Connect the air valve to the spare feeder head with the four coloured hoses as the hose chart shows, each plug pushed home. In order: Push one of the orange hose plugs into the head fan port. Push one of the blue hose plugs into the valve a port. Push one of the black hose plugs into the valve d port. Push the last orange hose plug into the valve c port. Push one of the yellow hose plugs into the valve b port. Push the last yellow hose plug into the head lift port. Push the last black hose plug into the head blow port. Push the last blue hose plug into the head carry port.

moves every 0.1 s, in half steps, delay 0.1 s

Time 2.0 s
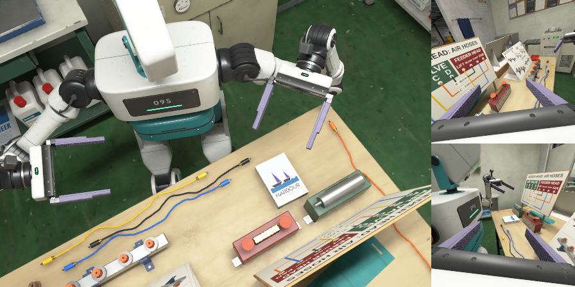C564 R415716340593528521517518403128e327755365 L526706350460535415410504544128e574753422

hold
R500496500 L500496500
R500484500e500484500 L500484500e500484500
R500468500e500466500 L500468500e500468500
R500454500e498456498 L500456500e502454500
R500450500e499454494 L500450500e506448499
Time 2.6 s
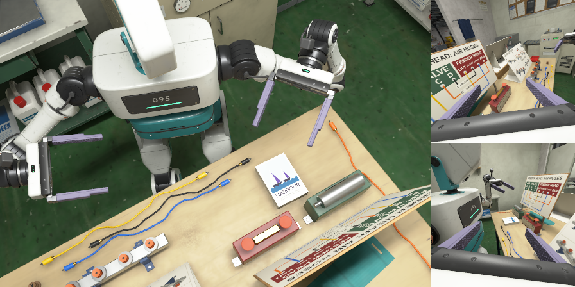C564 R415709340593528521517518403128e327748365 L526700350460535415410504544128e575746422

R500456500e500458498 L500456500e504454499
R500464500e500462502 L500462500e500464500
R500464500e500462502 L500462500e498464500
R500462500e502462500 L500462500e498464500
R500460500e502462500 L500462500e498462500
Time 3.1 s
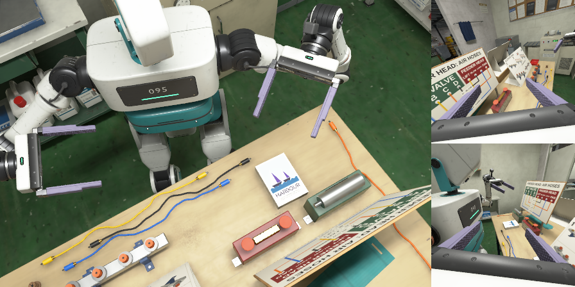C564 R415697340593528521517518403128e327737365 L526688350460535415410504544128e575734422

R500464500e500462502 L500464500e498466502
R500474500e500470508 L500474500e492476500
hold
hold
hold
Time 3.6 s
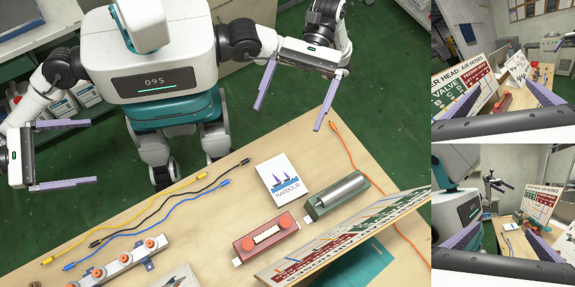C564 R415692340593528521517518403128e328731366 L526683350460535415410504544128e574730422

hold
hold
hold
B500500493
B500500482
B500500469
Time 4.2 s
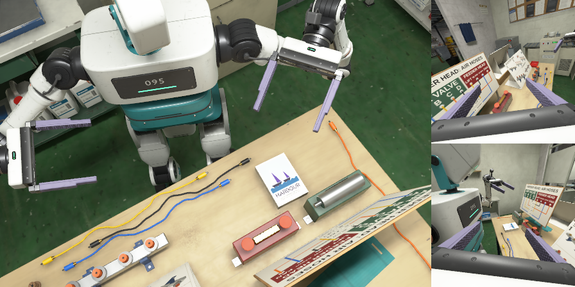C564 R414692340594528520515518403128e326731369 L525682349459535416411504545128e574729419

L498498500 B500500457
B500500447
R498500502 L498500500 B500500439
B500500433
L498500500 B500500428
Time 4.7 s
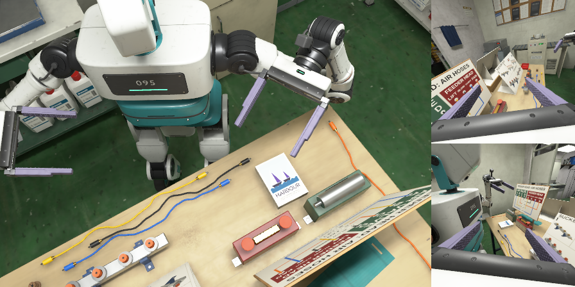C564 R399692348596528501496518402128e318731395 L509682335444535425421504562128e571729391

B500500426
B500500427
B500500430
B500500435
B500500442
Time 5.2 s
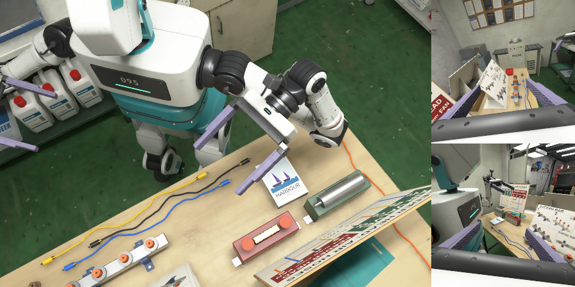C564 R380692363592528475469518407128e315731430 L482682320425535444441504581128e557729358

B500500451
B500500462
B500500473
R502498498 L502500500 B500500486
L504500501 B496500496
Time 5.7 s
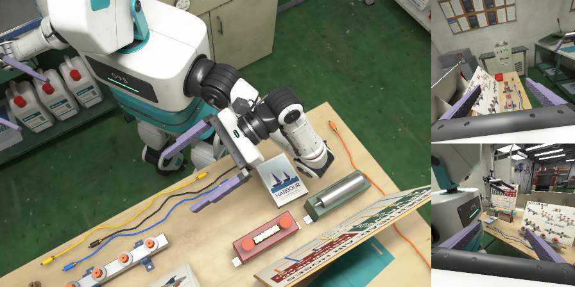C564 R372692374587528461455518412128e317731447 L466682315417535456455504589128e548729343

B486500501
R502500502 B471500501
B457500500
B448500499
L502498502 B444500499
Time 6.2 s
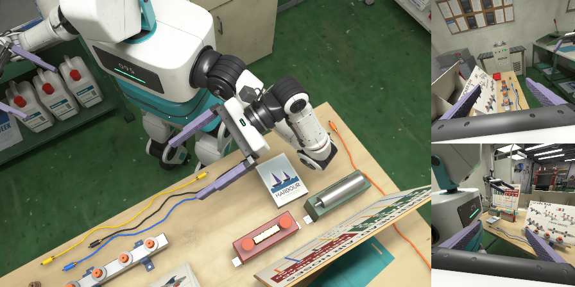C564 R379692386588528461455518412128e326731462 L473682328417535456455504589128e557729359

B444500499
B450500500
B460500500
B473500500
B488500500
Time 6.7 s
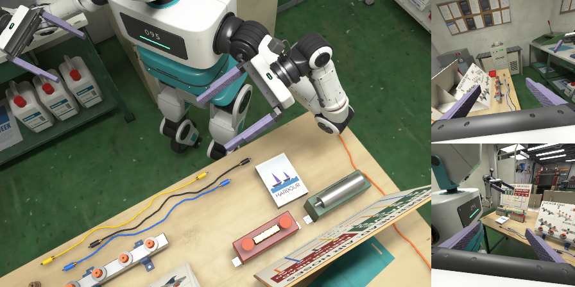C564 R392691410587528461455517413128e338731484 L487682352417535456455505589128e569729381

B499500505
B502500515
B501500527
L504500503 B500500539
R502498500 B499500549
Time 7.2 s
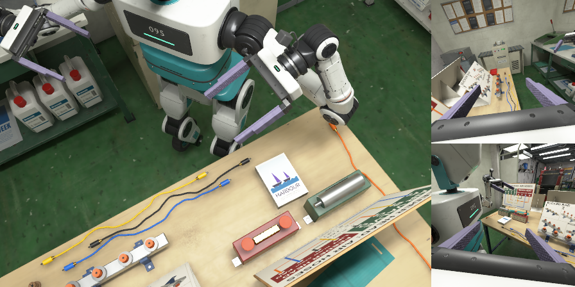C564 R396692407590528466460518410128e337731474 L494682354420535451449504586128e575729389

R501500496 L502500498 B499500558
B500500565
B500500571
B500500574
B500500574
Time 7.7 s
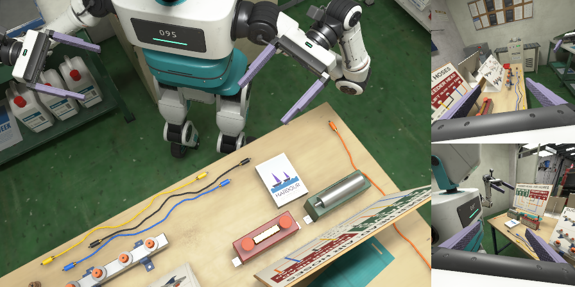C564 R411692391595528489484518403128e337731441 L519682364434535433430504571128e589729420

B500500572
B500500569
R500500500500500500500 B500500564
B500500557
B500500548
